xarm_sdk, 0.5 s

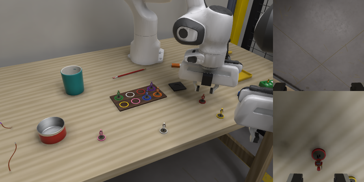R 340 -39 58, 0 0 -100, -3 100 0, 38. L 648 134 148, 0 0 -100, 0 100 0, 80. Camera 1080 -37 508, -79 -28 -55, -34 94 0
right.set_servo_cartesian([340.1, -38.8, 58.3, 180.0, 0.2, -178.2])
right.set_gripper_position(409)
left.set_servo_cartesian([648.2, 133.7, 147.7, -180.0, 0.1, 180.0])
left.set_gripper_position(850)

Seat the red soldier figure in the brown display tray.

right.set_servo_cartesian([339.7, -38.2, 19.6, 180.0, 0.1, -178.1])
left.set_servo_cartesian([648.1, 133.4, 147.6, -180.0, 0.0, 180.0])
